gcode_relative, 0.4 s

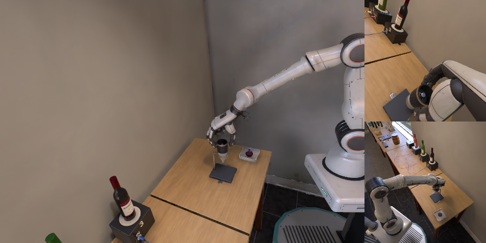R 605 -122 228, -1 -1 -100, 100 -4 -1, 64, tips 21 23 177, 34 109 178, 9 109 178, -14 57 94, -31 55 84. Base. Camera 617 761 880, 18 -86 -48, -98 -12 -16

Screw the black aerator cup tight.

G91 G1 X1.1 Y0.0 Z0.6 A-0.1 B-0.1 C20.9 S64.2
